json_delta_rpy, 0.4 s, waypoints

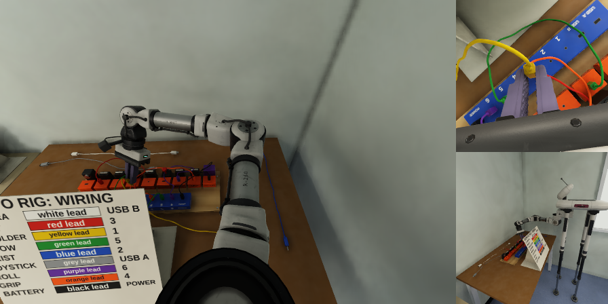R 621 325 970, -46 24 -86, 48 88 -1, 11. Base. Camera 250 -3 1481, 69 -3 -72, -4 -100 0

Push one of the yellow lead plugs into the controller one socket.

{"arm": {"position": {"x": -3.2, "y": 69.9, "z": -50.9}, "rotation": {"roll": 3.6, "pitch": 5.1, "yaw": -10.4}, "grip": 0.00}}
